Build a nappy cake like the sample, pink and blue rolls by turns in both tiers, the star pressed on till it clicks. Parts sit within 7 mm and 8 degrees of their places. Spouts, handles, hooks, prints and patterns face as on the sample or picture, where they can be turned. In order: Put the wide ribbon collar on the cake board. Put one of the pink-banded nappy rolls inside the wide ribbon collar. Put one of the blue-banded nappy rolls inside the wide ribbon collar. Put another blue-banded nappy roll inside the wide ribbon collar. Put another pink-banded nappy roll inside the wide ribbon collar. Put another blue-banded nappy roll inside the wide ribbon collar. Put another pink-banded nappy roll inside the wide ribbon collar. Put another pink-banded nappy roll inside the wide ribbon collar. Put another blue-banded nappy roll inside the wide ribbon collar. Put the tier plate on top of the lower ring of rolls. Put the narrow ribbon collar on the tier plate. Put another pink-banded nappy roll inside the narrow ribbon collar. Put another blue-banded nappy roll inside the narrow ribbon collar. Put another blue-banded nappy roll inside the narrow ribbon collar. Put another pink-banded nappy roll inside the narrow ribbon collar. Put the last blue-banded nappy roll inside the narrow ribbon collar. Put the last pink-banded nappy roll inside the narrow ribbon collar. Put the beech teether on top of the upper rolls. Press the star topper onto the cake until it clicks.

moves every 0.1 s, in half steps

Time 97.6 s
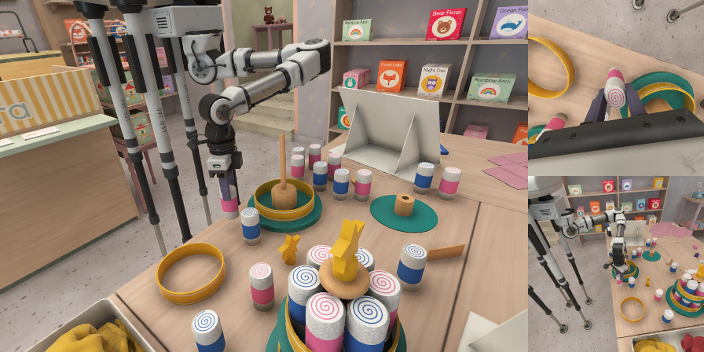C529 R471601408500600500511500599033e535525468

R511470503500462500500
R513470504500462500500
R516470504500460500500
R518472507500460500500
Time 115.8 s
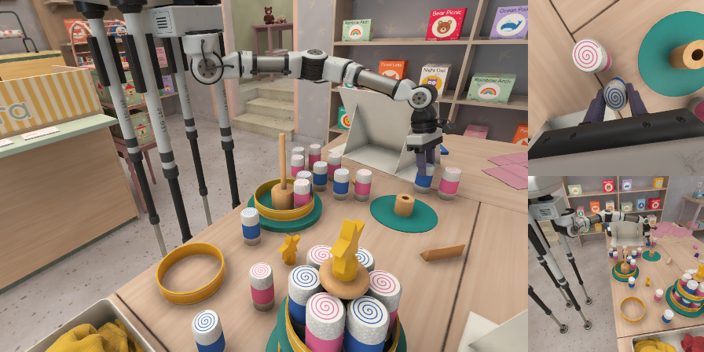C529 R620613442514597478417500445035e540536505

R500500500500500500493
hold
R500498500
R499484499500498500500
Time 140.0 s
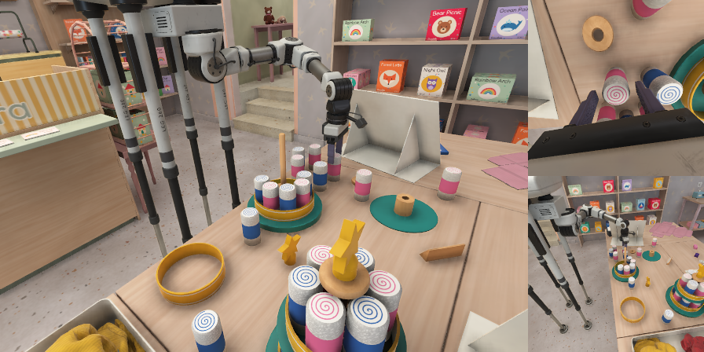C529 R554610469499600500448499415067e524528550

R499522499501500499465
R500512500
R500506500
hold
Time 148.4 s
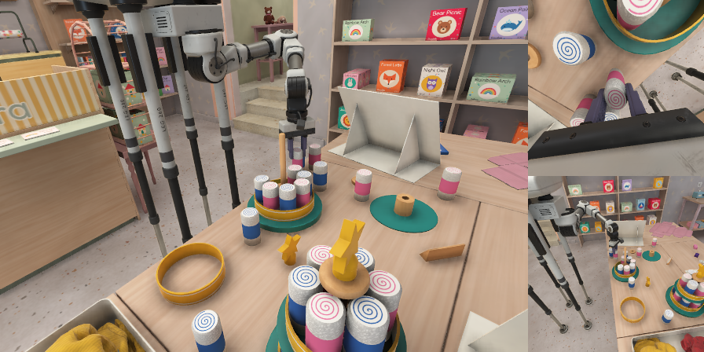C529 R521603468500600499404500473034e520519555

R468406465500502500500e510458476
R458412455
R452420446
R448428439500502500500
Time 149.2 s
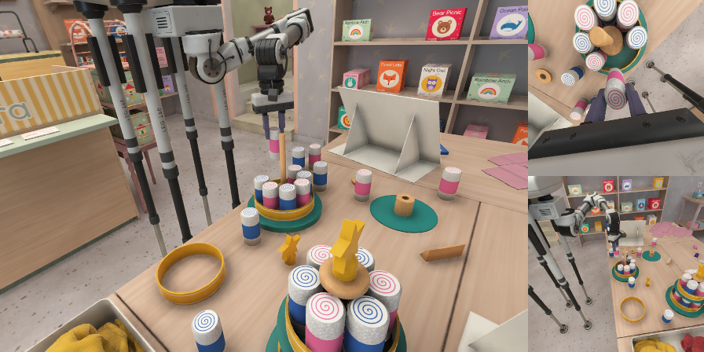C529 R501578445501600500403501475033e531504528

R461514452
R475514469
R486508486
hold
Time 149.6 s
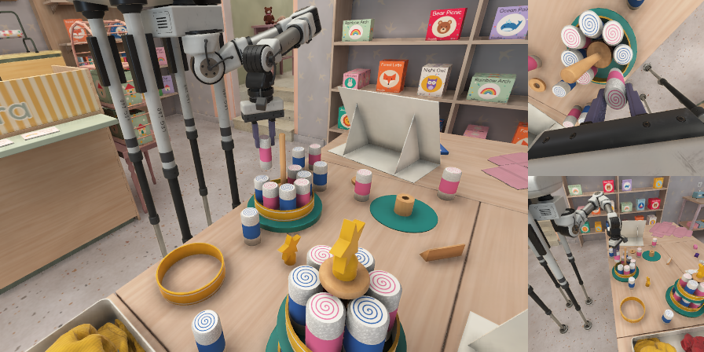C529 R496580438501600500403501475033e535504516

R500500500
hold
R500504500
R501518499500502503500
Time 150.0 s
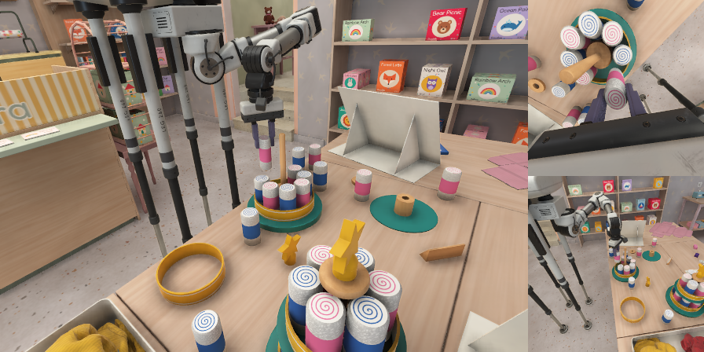C529 R495581437500600500403500475033e535504516

R501536499
R501556499
R500570500
R500574500
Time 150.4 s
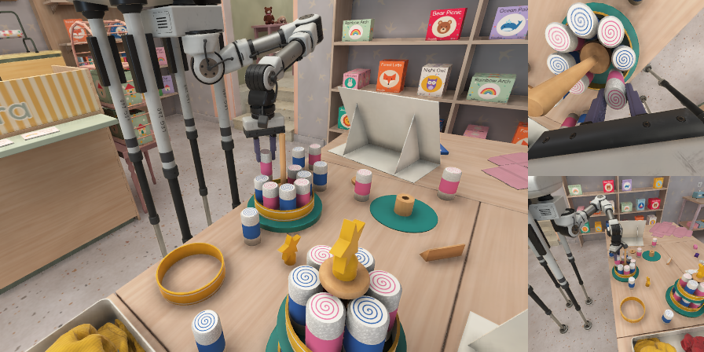C529 R495593437499600500403499476033e537510514

R500570500
R500558500
R500548500
R500534500
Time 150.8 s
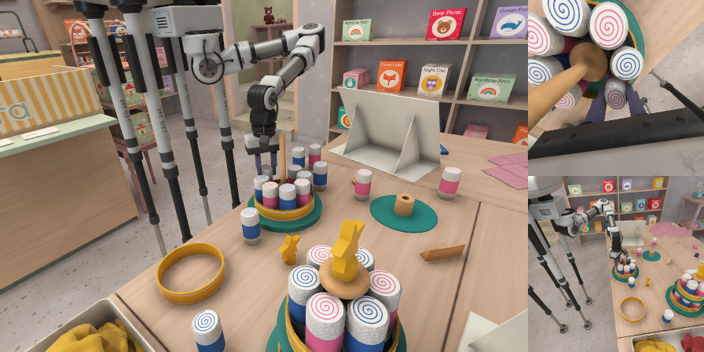C529 R495605437499600500403499476033e538517511

R500522500500500500527
R500510500
R500504500
hold
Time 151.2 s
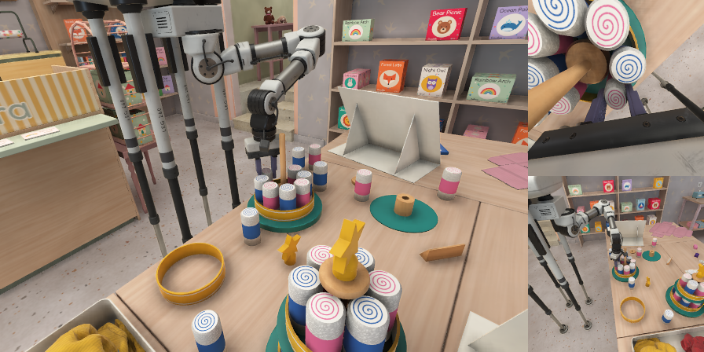C529 R495607437499600500403499476033e539518510

hold
hold
R500500500
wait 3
R500476500
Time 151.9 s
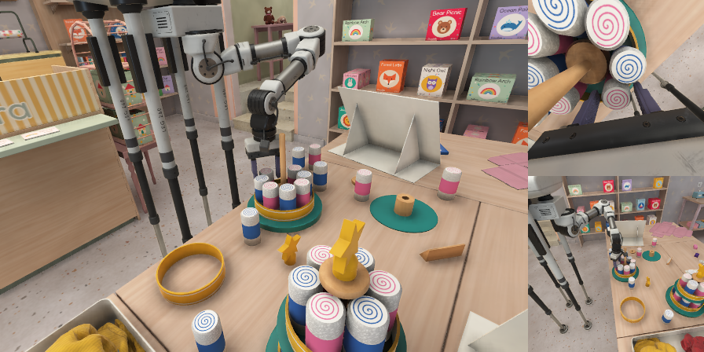C529 R495607437499600500403499476060e539518510

R500448500e494476514
R497420500
R490406496
R476410484
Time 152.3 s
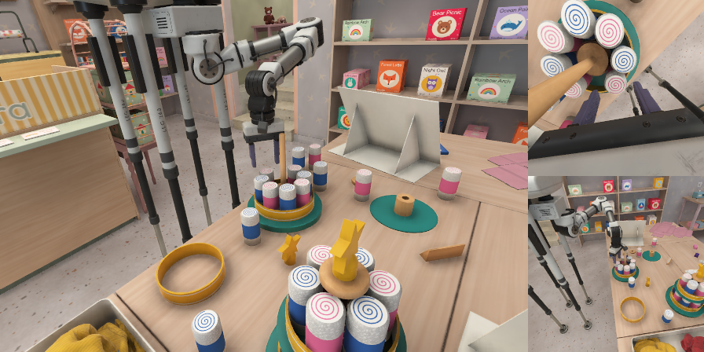C529 R495592437499600500403499476060e537511513

R459426467500502500506
R448450442494508497500
R444470421489516497500
R449490404484522499500
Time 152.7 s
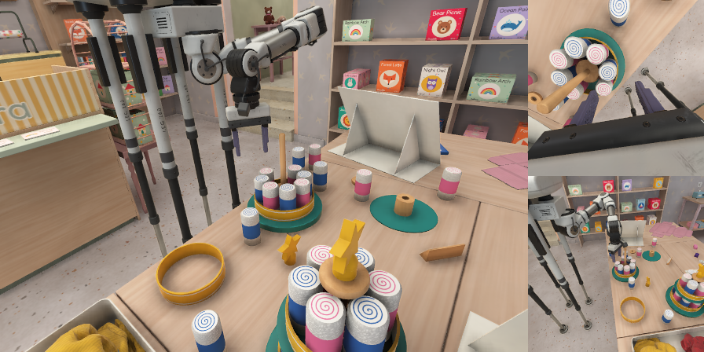C529 R485581426501600496402500481066e537505499

R459504394482524499500
R468512388480524500500
R473516388480522500500
R479520388480522500500
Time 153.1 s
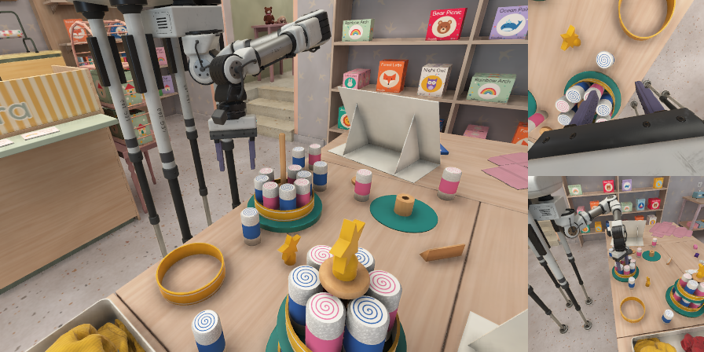C529 R478582403500599483400499498066e536508480

R482522388480524500500
R486524387480524503500
R488524388480524503500
R489524387480524503500
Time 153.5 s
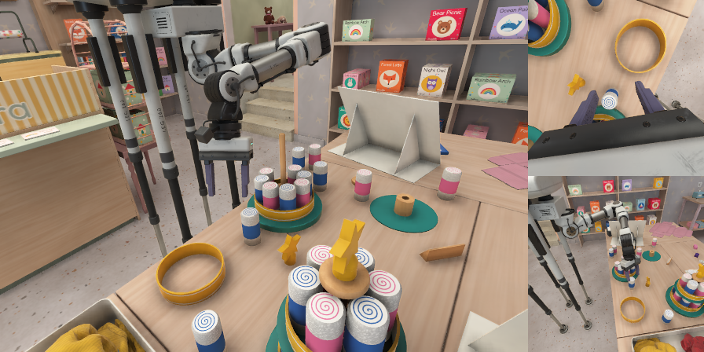C529 R475587380494595471401499515066e533516466

R489524387480524503500
R490524388480524506500
R490524388480524506500
R490522388480522506500
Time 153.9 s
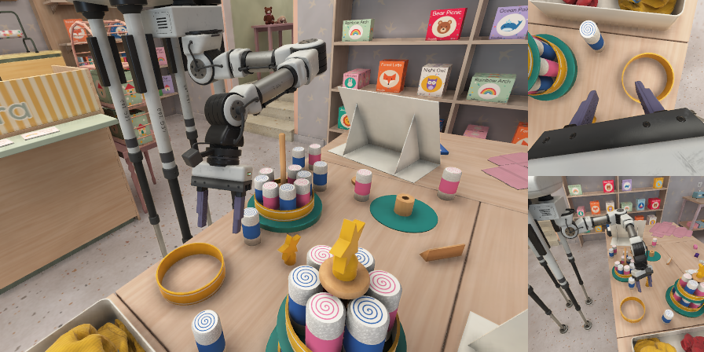C529 R472592356485590460405499532066e529526454

R490522388483520506500
R495522390489514503500
R496524391
R496522400
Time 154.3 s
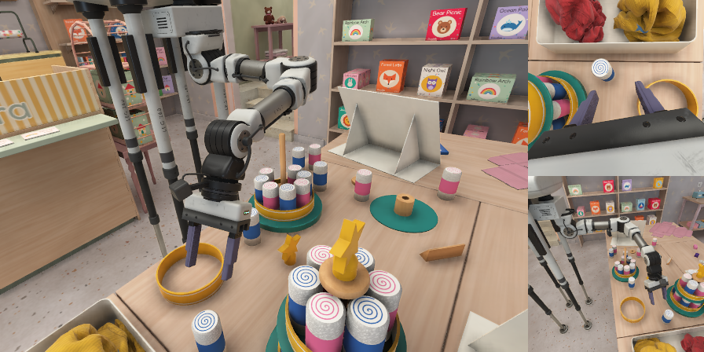C529 R470596333479587455409500542066e519534441

R497520412
R502518436
R503514458
R504508479
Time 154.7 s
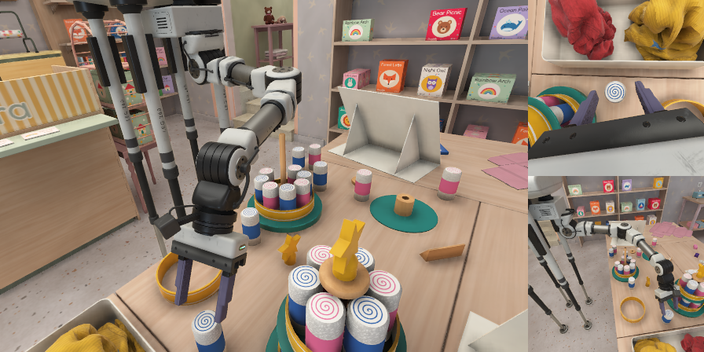C529 R470600319479587455409500542066e509538430

hold
hold
hold
R503518500500498500500
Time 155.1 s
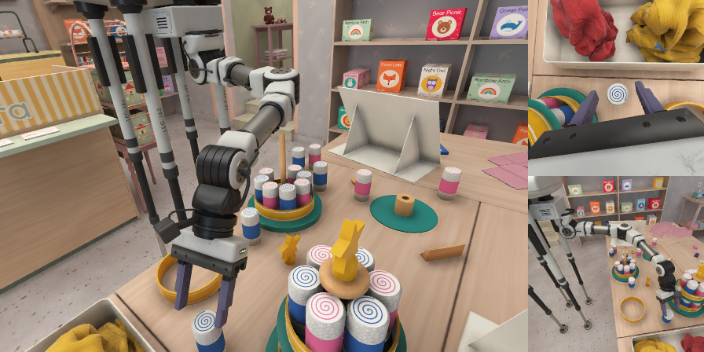C529 R470600318479587455409500542066e509538430

R504536499
R501546499
R500546500
R500536500
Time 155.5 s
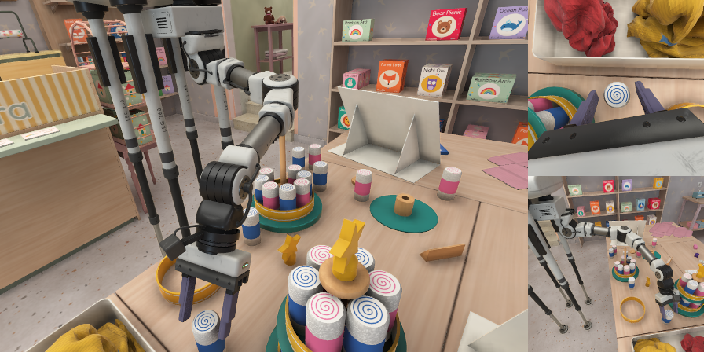C529 R470609318480587455409500541066e507542430

R500524500500500500465
R500512500
R501506501
hold
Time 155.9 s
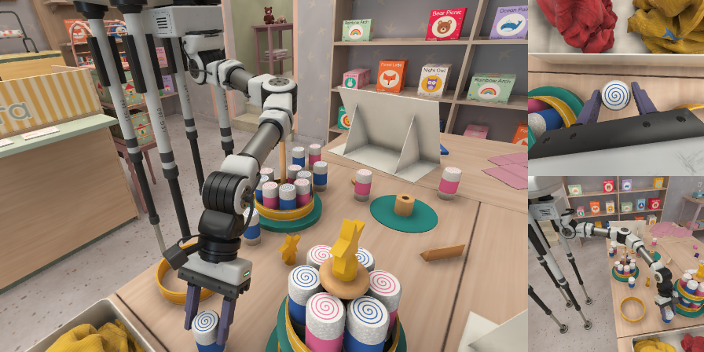C529 R470612318479587455409500541053e507544429

R500500500
hold
hold
hold
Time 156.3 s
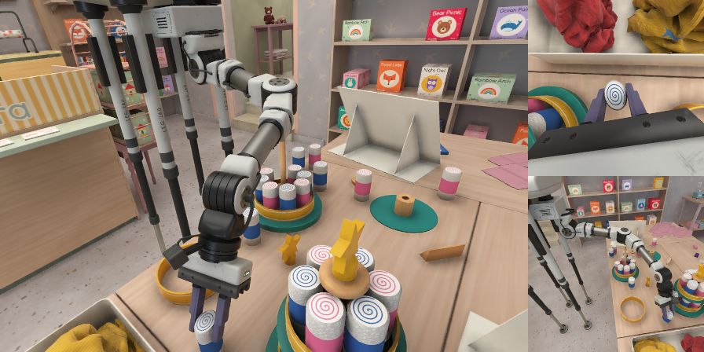C529 R470612318479587455409500541034e507544430

hold
R500486503500500500497
R503470511500502500500
R508456537499510501506
R514454565499516501500
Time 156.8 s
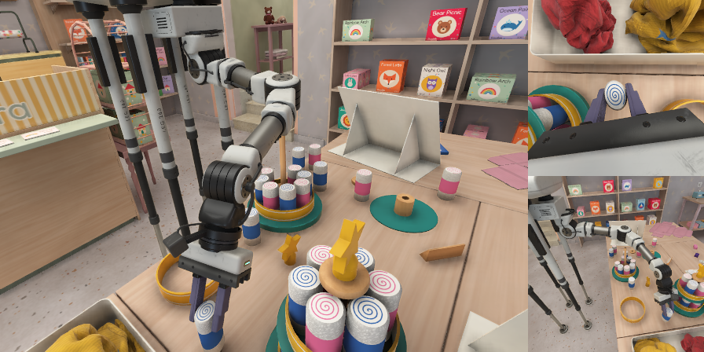C529 R471608320479587455409500542034e511541432

R520454588500522500500
R520454599503524500500
R520454605501526501500
R518454606500526500500
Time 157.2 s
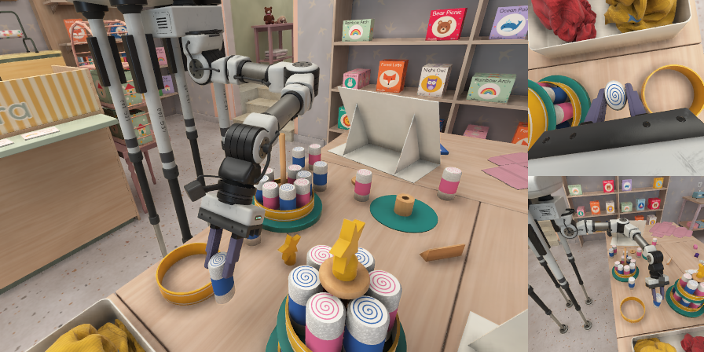C529 R475597341471586459418500558033e525537448

R517456608500526500500
R517458608503524500500
R517458608501524501500
R515458609501526501500
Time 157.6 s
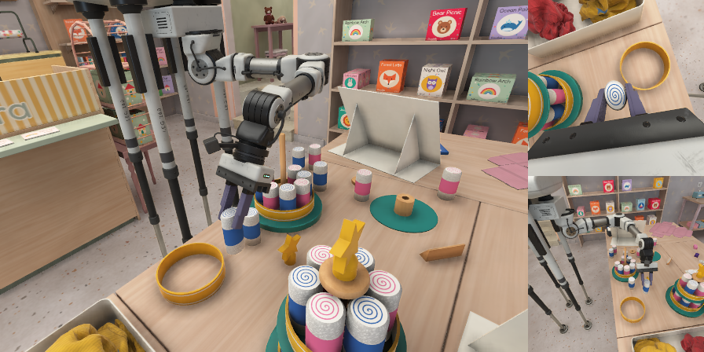C529 R478588363465586464429501571033e534533466

R514458610501526501500
R514458610500526500500
R514460610501526499500
R514462610503526500500
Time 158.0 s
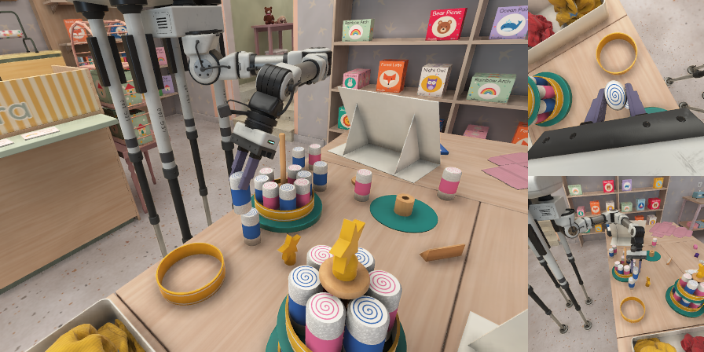C529 R481579386459586471443501582033e540531486

R515464612501526501500
R518466612501526501500
R519468610500526500500
R521470612500526500500
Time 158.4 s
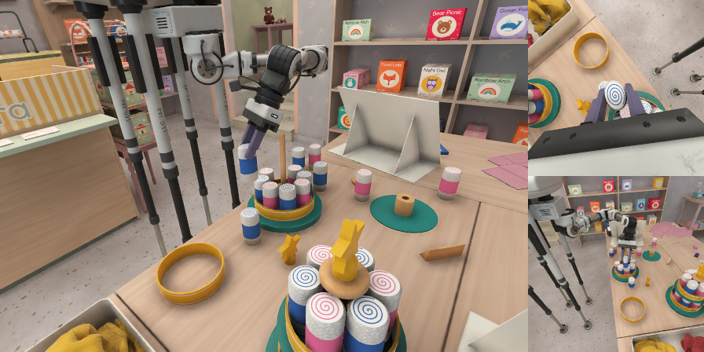C529 R484572409454586478459501591033e540531506

R525478613501526501500
R532486612503524500500
R546502603503518500500
R558518592501510501500
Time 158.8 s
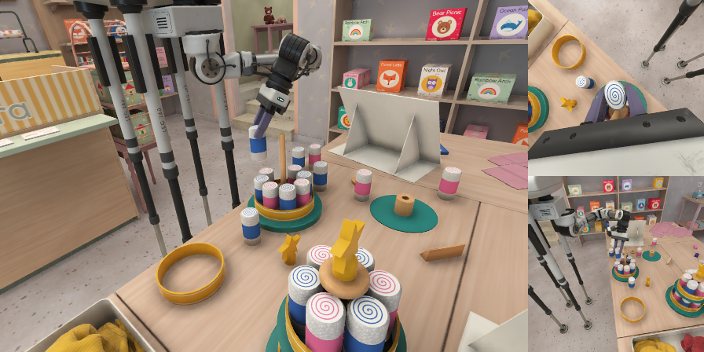C529 R491569431452586486473501596033e536534526

R562538568
R561548544500502500500
R547546521
R531534509
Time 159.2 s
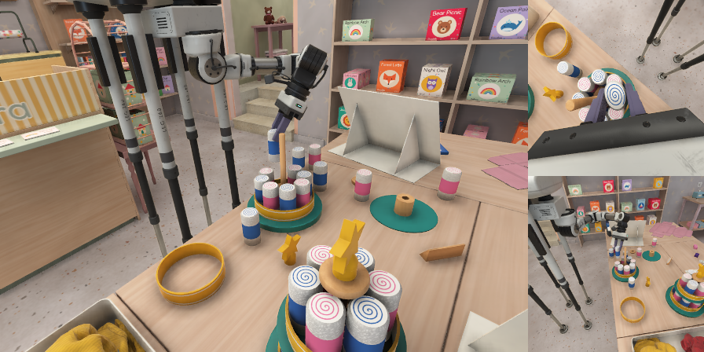C529 R502576442451586487475501597033e530541538

R514520503
hold
hold
hold
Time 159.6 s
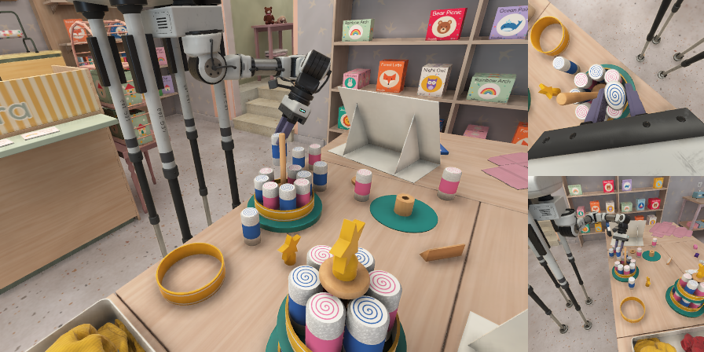C529 R504580442451586487476501597033e530542539

R499516499
R500536497
R499558499
R500570500501500499500
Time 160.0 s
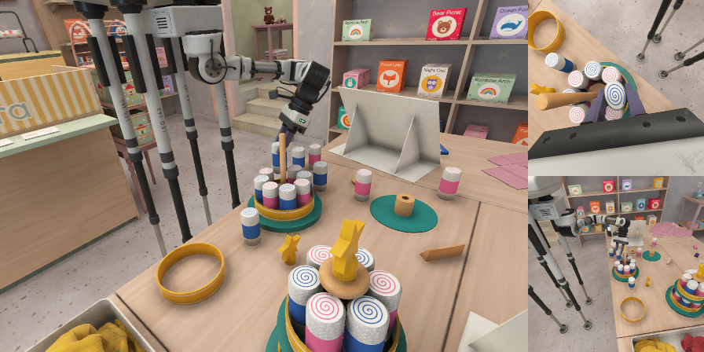C529 R504589442451586487476501597033e529545539

R500572500
R501568499
R500558500
R500546500
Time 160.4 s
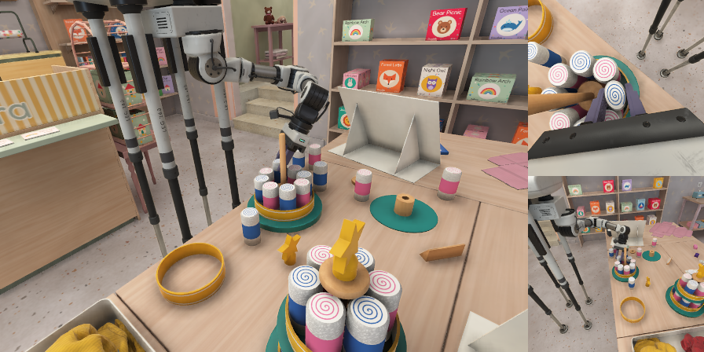C529 R504602442451586488476500597033e528552539

R500532500
R500522500500500500528
R500512500
hold
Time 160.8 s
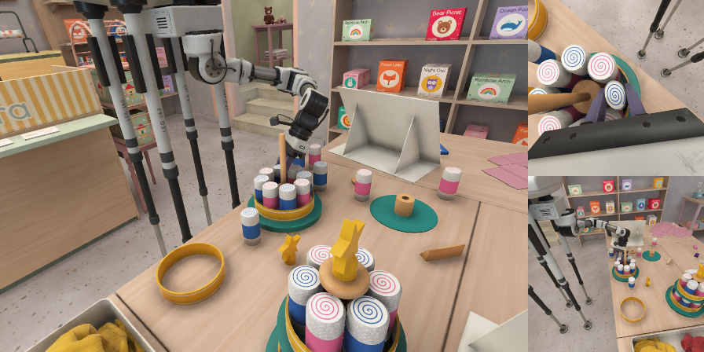C529 R504606442451586488476500597033e527554539

R500502500
hold
R500500500
hold
hold
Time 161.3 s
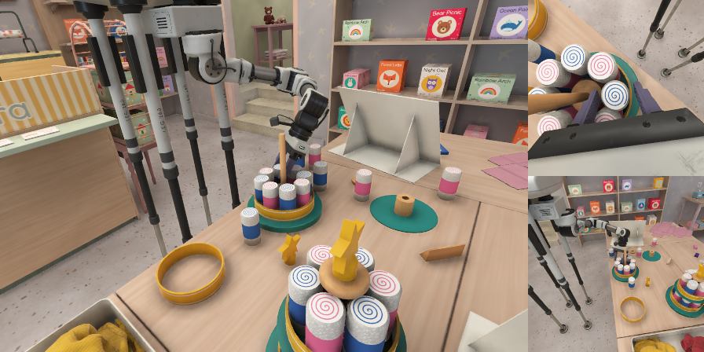C529 R504606442451586488476500597061e527554539

R500478500
R501456501
R508448500500496500500
R521454499499492501500
